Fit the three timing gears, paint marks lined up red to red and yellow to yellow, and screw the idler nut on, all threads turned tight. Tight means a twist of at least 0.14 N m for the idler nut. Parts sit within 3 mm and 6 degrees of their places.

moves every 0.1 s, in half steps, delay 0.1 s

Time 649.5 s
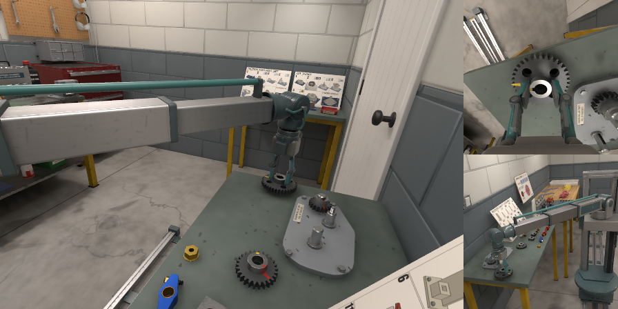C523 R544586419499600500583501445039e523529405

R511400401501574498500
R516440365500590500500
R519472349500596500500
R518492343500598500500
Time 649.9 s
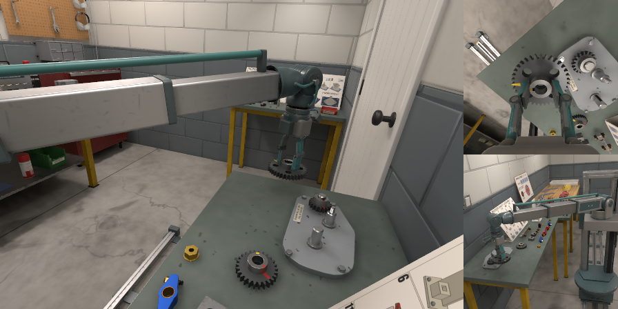C523 R545569405500600500556500417039e524514393

R519498341500598500500
R519498341500598500500
R518498345500598500500
R516508363498594499500
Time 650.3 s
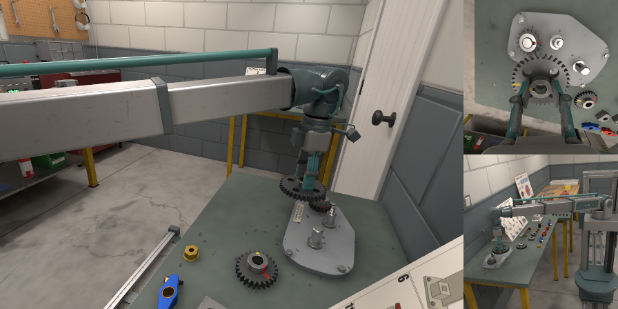C523 R549569378500600501501501400039e526514368

R513518387498588499500
R509526423498570499500
R505526456500550500500
R501516482500526500500
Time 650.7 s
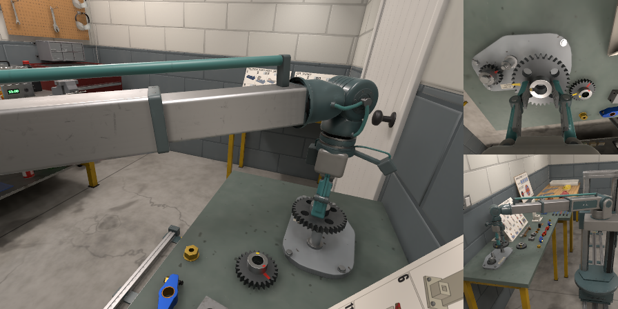C523 R552572357500600500450500413039e528517349

hold
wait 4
R498492499
hold
hold
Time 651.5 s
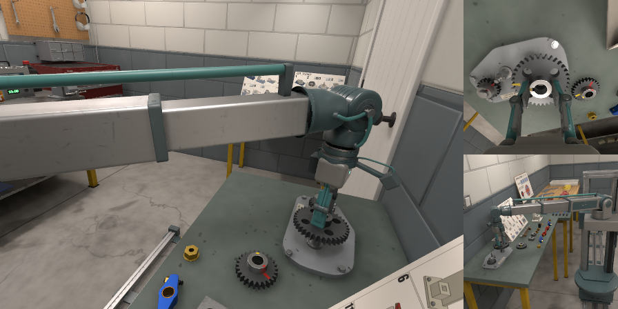C523 R552575354500600500441500420039e528520347

R498496499
R498500499500502500500
R496504501
R498506501
R498506499
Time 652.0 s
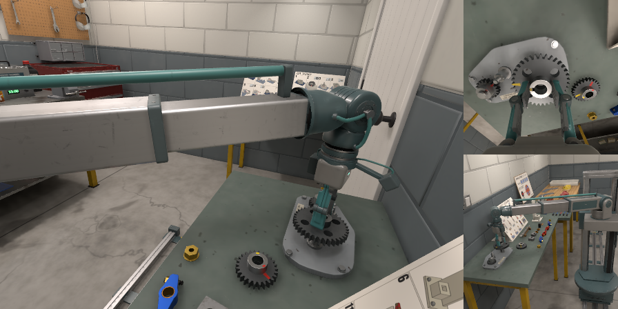C523 R552576354500600500440500420039e528521347

R500506500
R498506499
R498508499
R498508499
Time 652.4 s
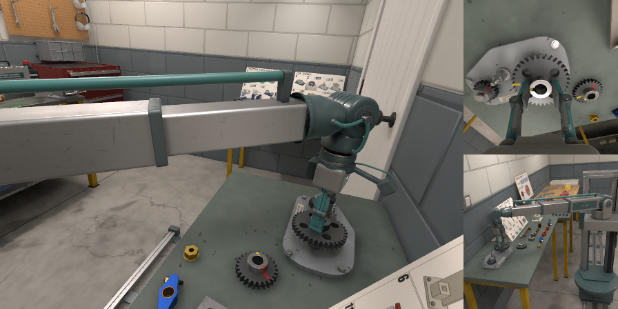C523 R552578354500600500440500420039e528523347

R500508500
R500508500
R500506500
R498506499
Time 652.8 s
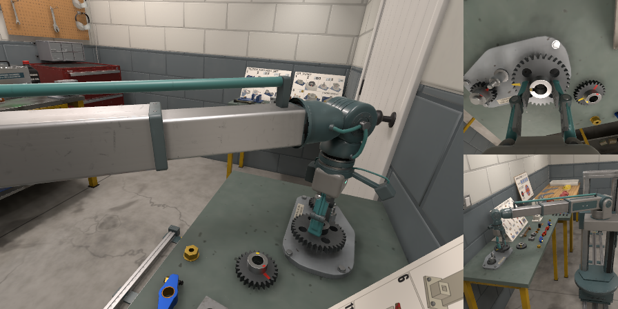C523 R552580355500600500440500420039e528525347

R498506499
R498508499
R500508500
R500506500
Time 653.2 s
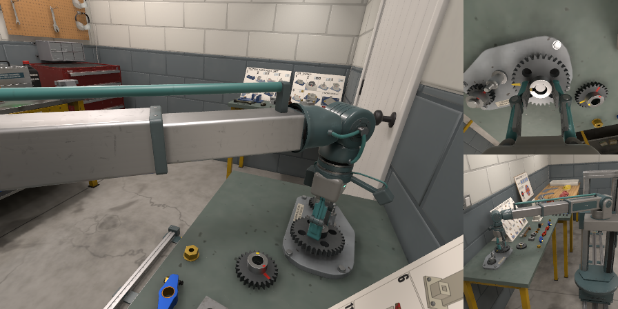C523 R552583354500600500440500420039e528527347

R500506500
R498506499
R498508499
R498508499
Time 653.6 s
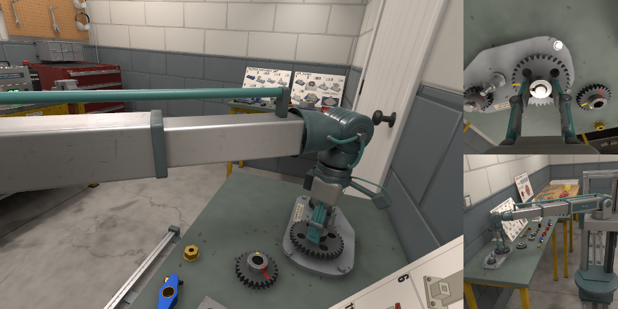C523 R552585355500600500440500420039e528529348

R500508500
R500510500
R500494500500500500500
hold
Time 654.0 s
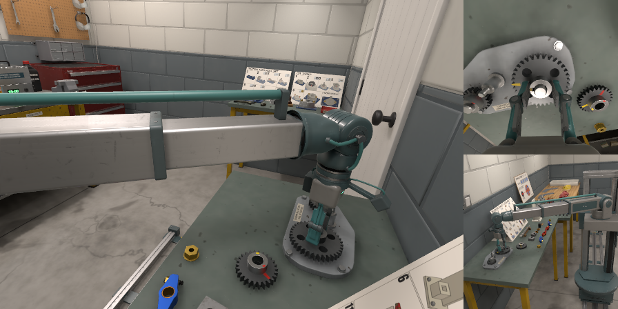C523 R552586354500600500440500420039e528530347

hold
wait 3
R498500499500500500522
hold
hold
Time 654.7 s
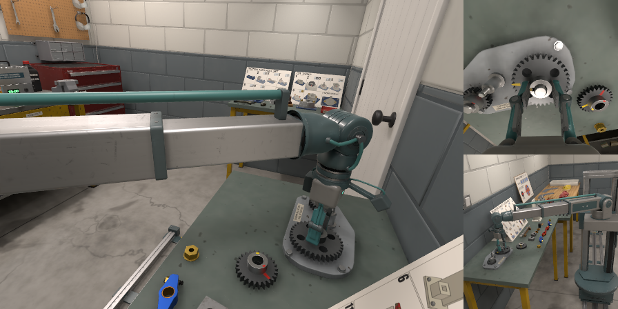C523 R552586354500600500440500420039e528530347

hold
hold
hold
hold
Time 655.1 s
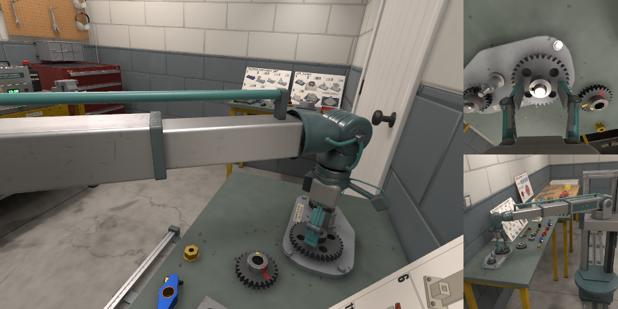C523 R552586354500600500440500420062e527530347

hold
hold
hold
R502502501
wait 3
R500482500
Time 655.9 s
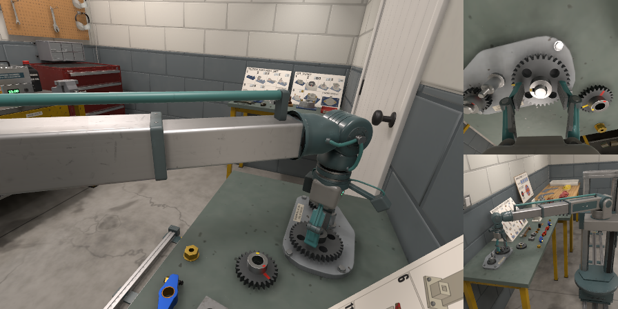C523 R552586354500600500440500420062e528530347

R497462497
R476434489500504500500
R449420474500510500500
R412436459500520500500
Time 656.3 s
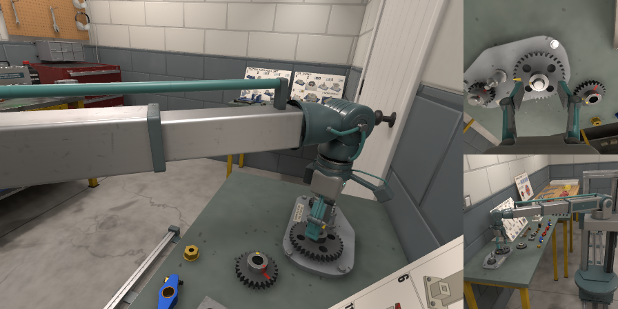C523 R550579354500600500439500421062e527525347

R385464444500528500500
R369498437499536502500
R369520437499540502500
R394548449499536502500
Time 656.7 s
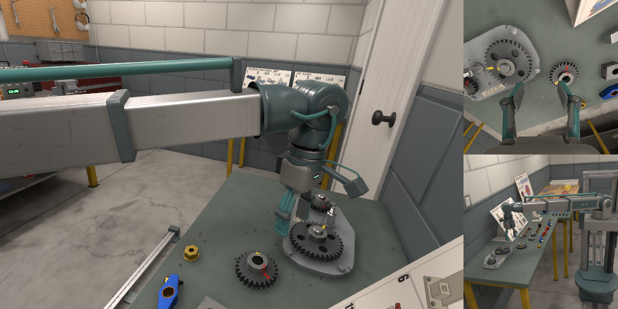C523 R531573344500600500426500432062e510519339

R426570463500526500500
R460570480500514500500
R482554490
R494530498
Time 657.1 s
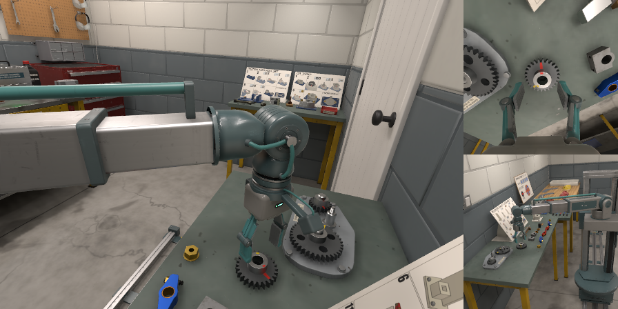C523 R518584338500600500417500444062e494527332

hold
hold
hold
R500510500
R500520500
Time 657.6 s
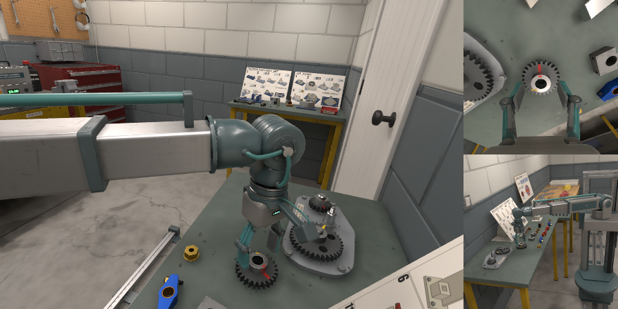C523 R518586338500600500417500444062e494530331

R500526500
R501522498
hold
hold
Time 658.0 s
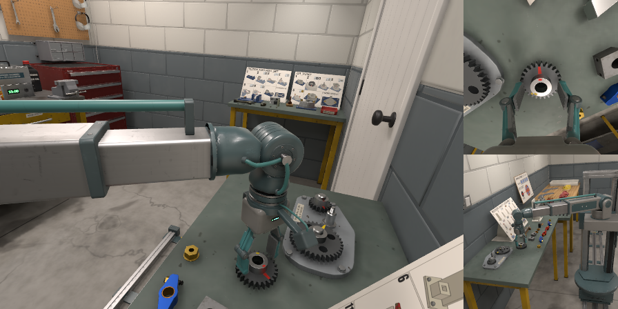C523 R518590338500600500417500444062e494534331

R500500500
R499500502500500500466
hold
hold
hold
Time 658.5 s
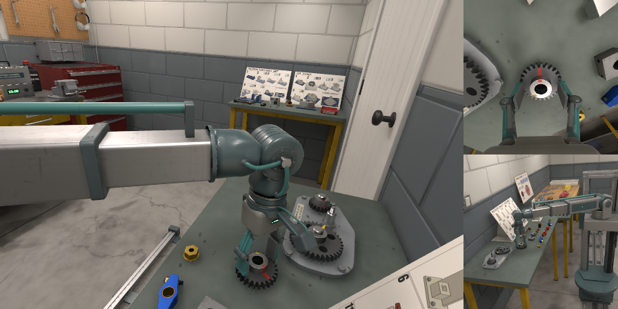C523 R518591338500600500417500444060e494534331

hold
hold
hold
hold
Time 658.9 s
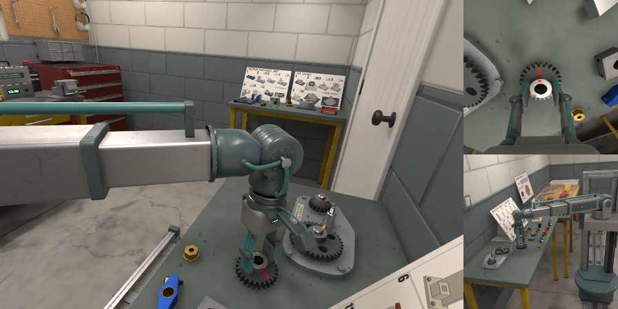C523 R518591338500600500417500444040e494534331

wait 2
R500482500
R500462500500498500500
R502426501500488500500
R507402504500472500500
R524394516500446500500
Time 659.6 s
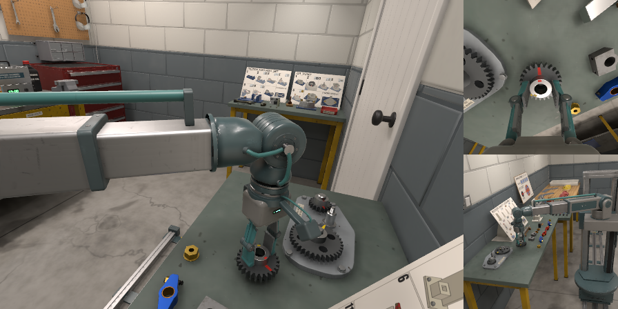C523 R518583338500600500419500441040e494530332

R541406529500424500500
R561434541500410500500
R571460549500404500500
R578482553500402500500
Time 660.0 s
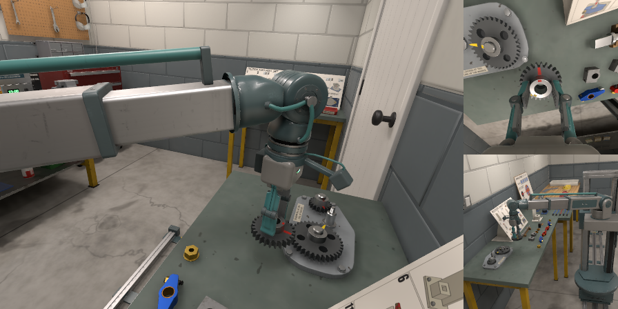C523 R525569343500600500452500412040e500516335

R577492555500402500500
R576498554500402500500
R574500552500402500500
R574500552500402500500
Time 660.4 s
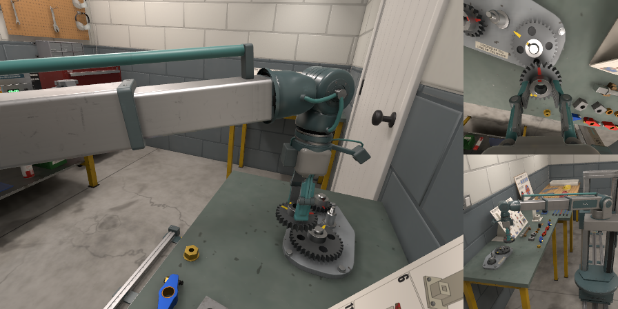C523 R539568352499600500509500400040e514514344

R576498552500400500500
R576498552500400500500
R576498552500400500500
R573500549502402501500
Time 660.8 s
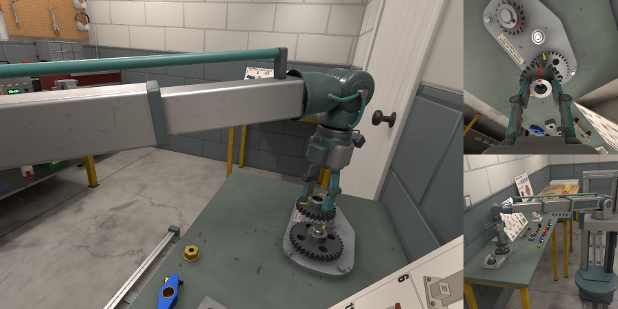C523 R552568361499600499563500423040e527514353

R567504548502402499500
R559512541502404499500
R548518535501410498500
R532520524500430500500
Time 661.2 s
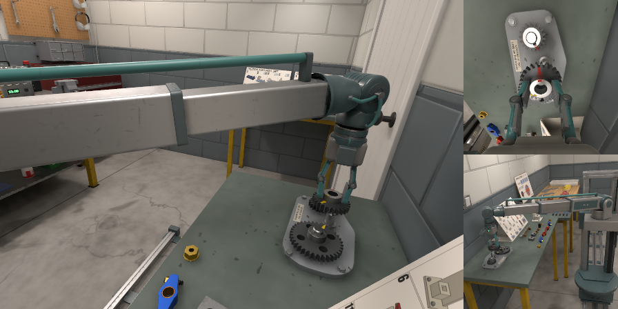C523 R563570369500600500595500470040e539515360

R521518515500452500500
R509510505500474500500
R504502501
hold
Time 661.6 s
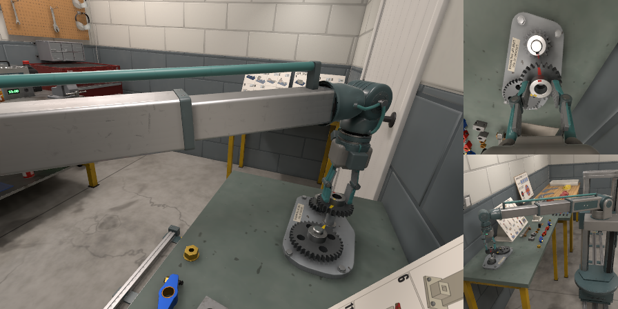C523 R567574372500600500600500498040e543519364

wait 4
R498494499
hold
hold
R498498499
R498504501
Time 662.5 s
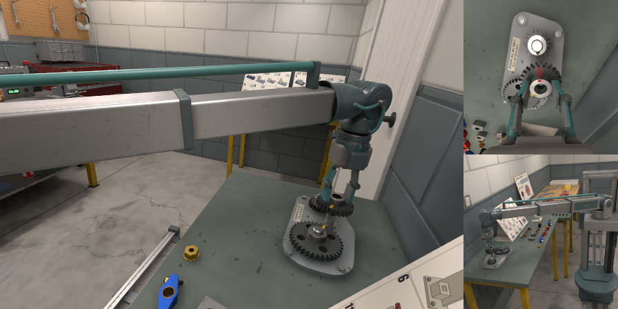C523 R567573372500600500600500498040e543519364

R498508501
R499510502
R499508502
R500508500
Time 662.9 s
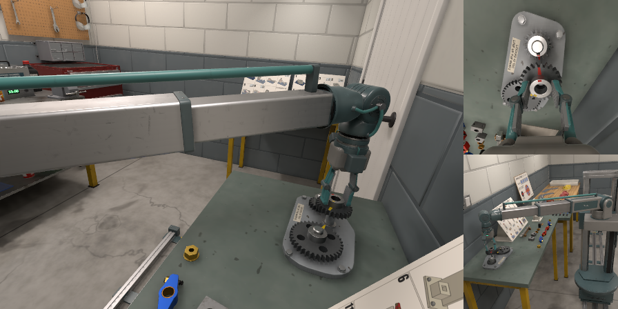C523 R567575372500600500600500498040e543520364

R498508499
R498508499
R500510500
R500510500
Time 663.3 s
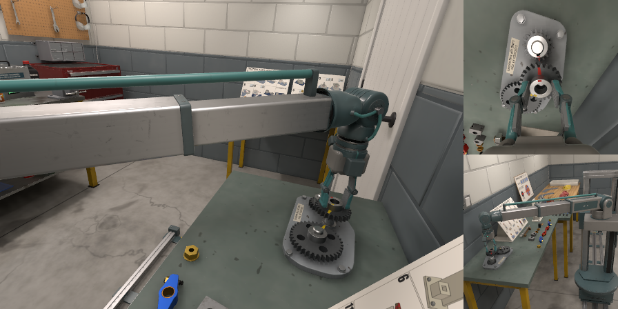C523 R567578372500600500600500498040e543522364

R500510500
R498508499
R498508499
R498510499
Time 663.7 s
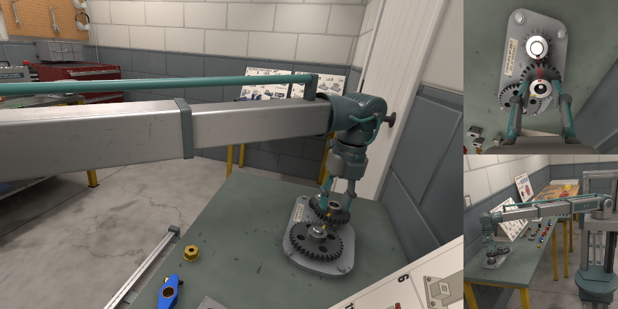C523 R567580372500600500600500498040e543524364

R500510500
R500510500
R500508500
R498508499
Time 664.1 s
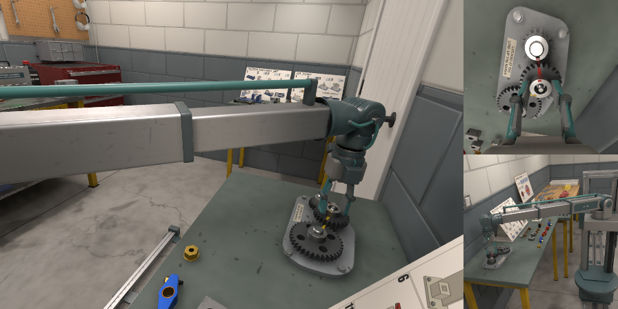C523 R567582372500600500600500498040e543526364

R498508499
R500508500
R500508500
R500510500
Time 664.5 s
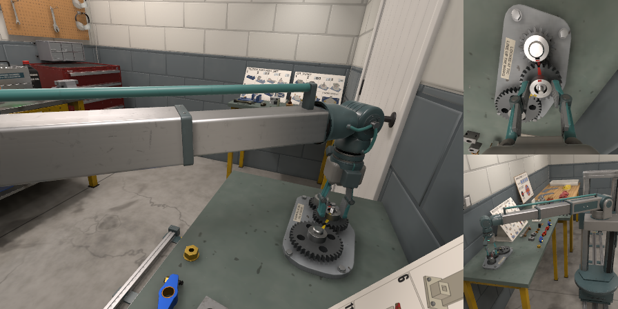C523 R567584372500600500600500498040e543528364

R498510499
R498510499
R498510499
R500496500
hold
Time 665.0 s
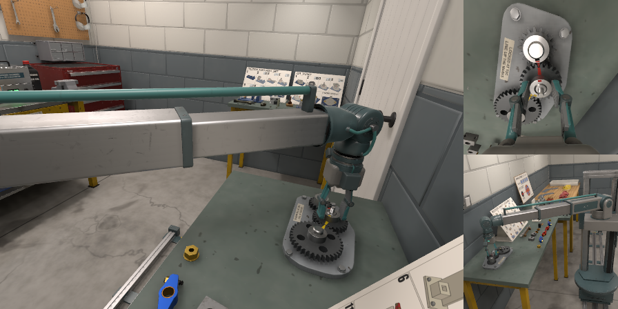C523 R567586372500600500600500498040e543530364

hold
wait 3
R500500500500500500522
hold
hold
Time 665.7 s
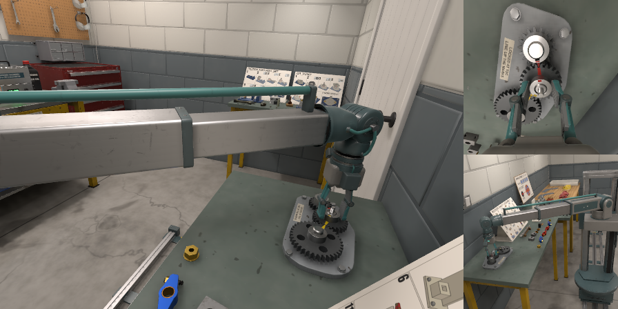C523 R567586372500600500600500498040e543529364

hold
hold
hold
hold
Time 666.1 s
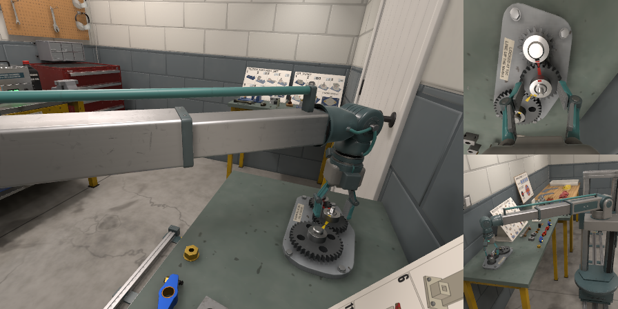C523 R567586372500600500600500498062e543529364

hold
hold
hold
R500502500
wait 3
R500482500500498500486
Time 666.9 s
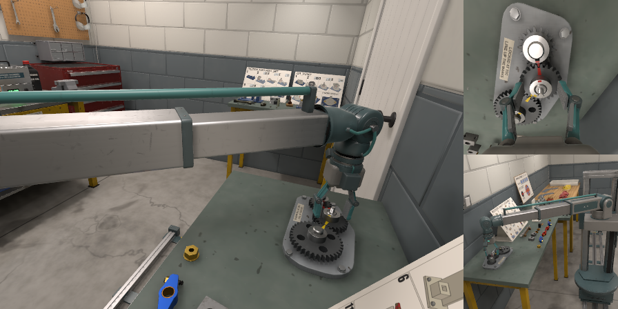C523 R567586372500600500600500498062e543530364

R496462499
R475434492500500500500
R446420484
R409434470500502500500
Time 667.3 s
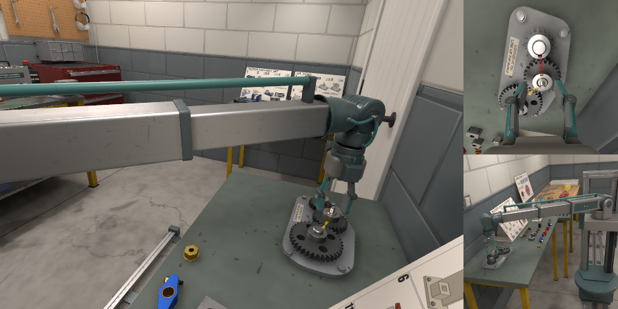C523 R565579372500600500600500499048e542525364

R378462461500502500500
R361488454500504500500
R358500453500504500500
R360504453500506500500
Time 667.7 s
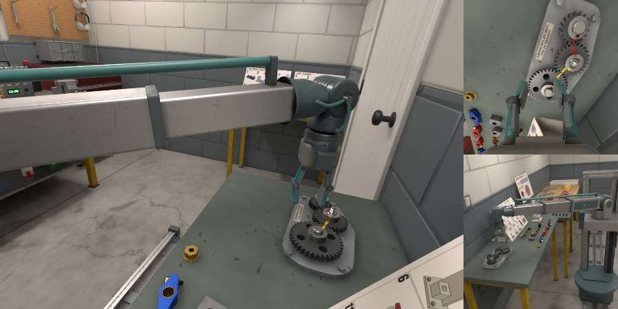C523 R545572365500600500600500497048e524518358

R359504455
R359504455500504500500
R359502455500504500500
R360502453500504500500
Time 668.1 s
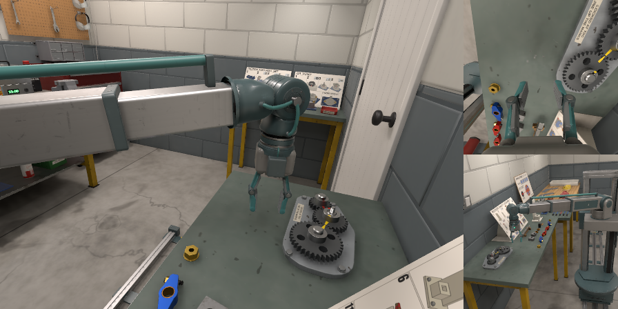C523 R520573357501600500600499494048e500519349

R360504453499504502500
R361518454499504502500
R370534459499504502500
R401560468500504500500
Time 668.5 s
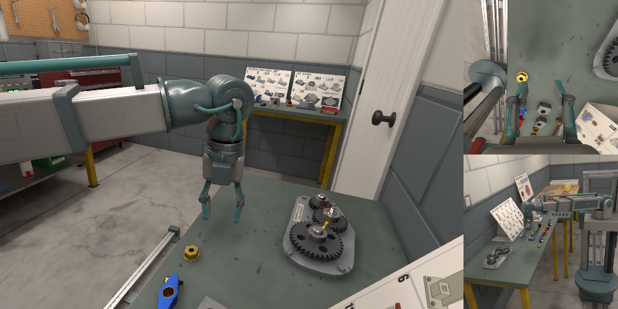C523 R496574348501600500600499492048e475520341

R437578479
R471576491
R489558497
R496530499
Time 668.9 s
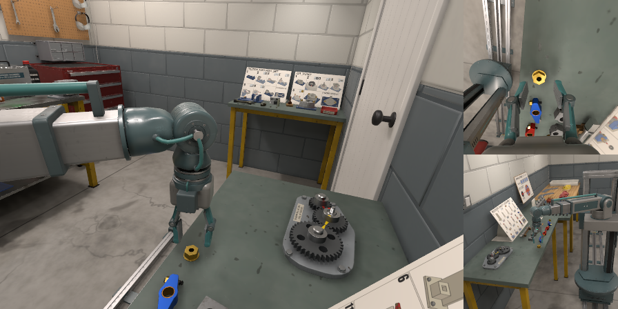C523 R485587345501600500600499490048e462530336

hold
hold
hold
R499512502499502502500
R498522501499504502500
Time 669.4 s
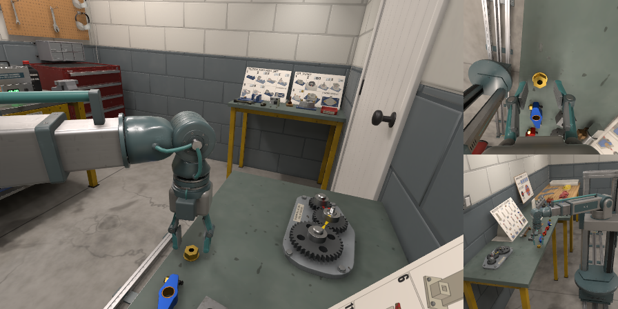C523 R485589345501600500600499490048e461533336

R497528503
R498522501500504500500
hold
hold
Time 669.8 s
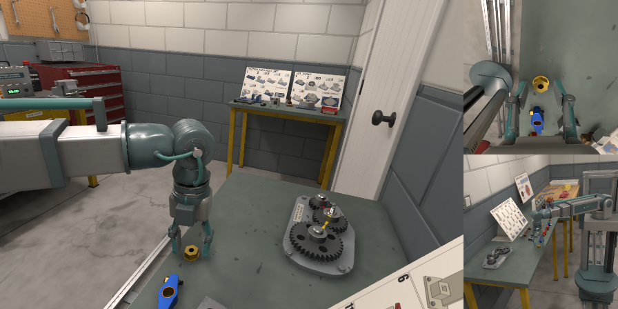C523 R485593345500600500599500489048e461536337

hold
R500500500500500500466
hold
hold
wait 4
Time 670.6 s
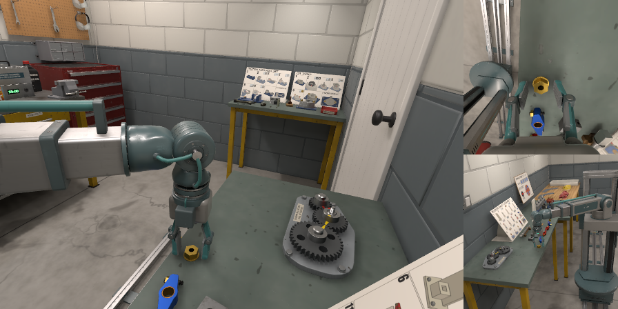C523 R485593345500600500599500488046e461536337

hold
hold
hold
hold
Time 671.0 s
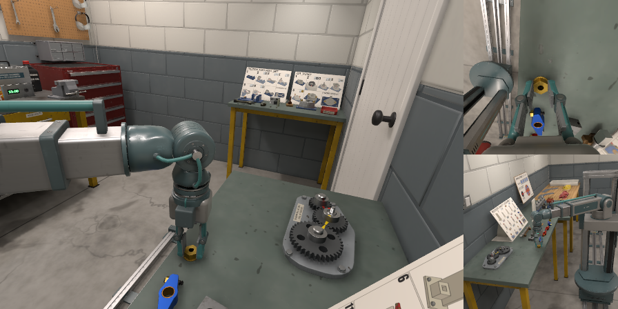C523 R485593345500600500599500488025e461536337

hold
R500482500
R502460501
R506422502500498500500
R517394505500492500500
R550392515500476500500
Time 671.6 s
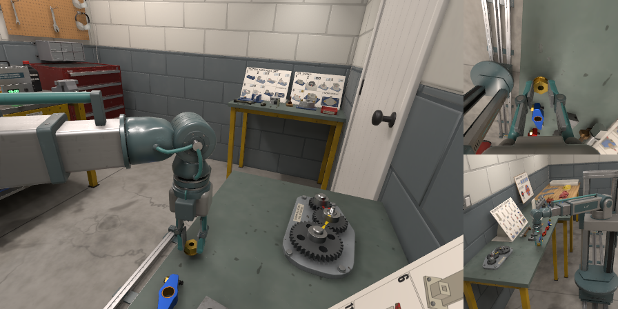C523 R485588345500600500599500488025e461532337

R586410528500460500500
R620446538500446500500
R637476544500436500500
R643494545500432500500
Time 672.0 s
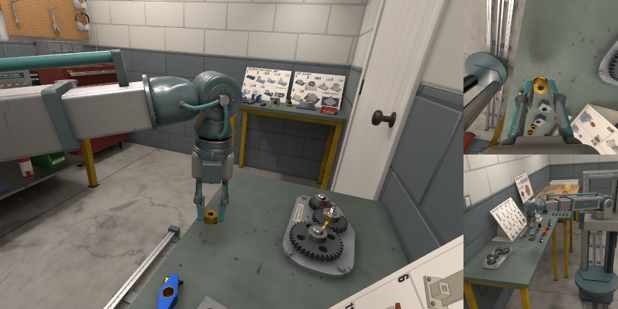C523 R497571349500600500600500508025e473518341

R643502545500430500500
R641502545500430500500
R639504544500428500500
R641502545502428499500
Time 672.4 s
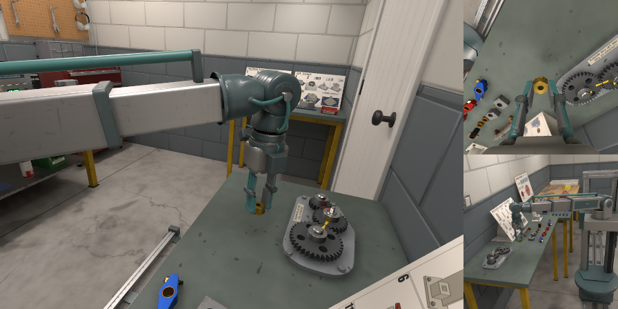C523 R521571357499600500588501547025e498517349

R641502545502428499500
R642500543501430498500
R635502543500430500500
R622508539500432500500
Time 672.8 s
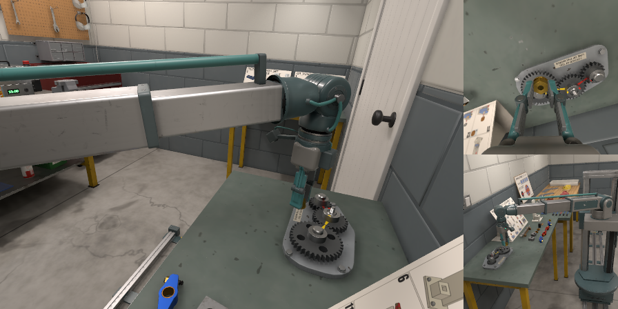C523 R546571365499600500561500579025e522517357

R603516533500436500500
R573522522501450498500
R544522513501464498500
R521514506
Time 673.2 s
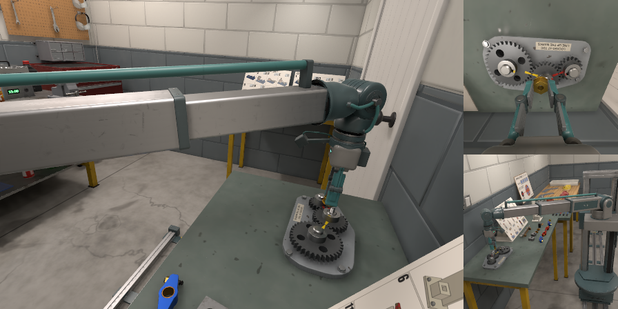C523 R564574371499600500527500596025e541519363

hold
R502500501500498500500
hold
hold
R498500499
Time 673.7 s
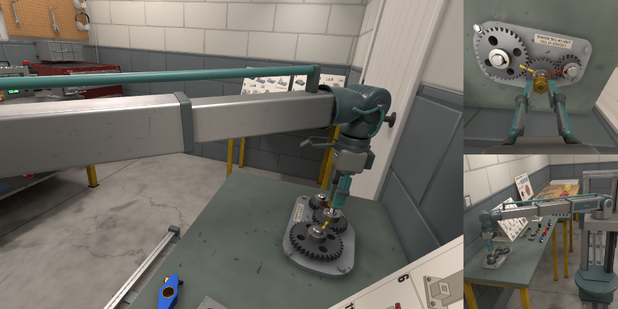C523 R567575372500600500518500598025e544520364

R498504501
R497508503
R497512503
R499512502
R500512500
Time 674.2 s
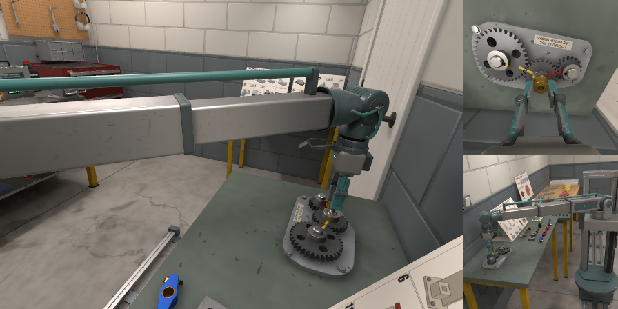C523 R567577373500600500519500598025e543521364

R500512500
R500498500
hold
R498490499
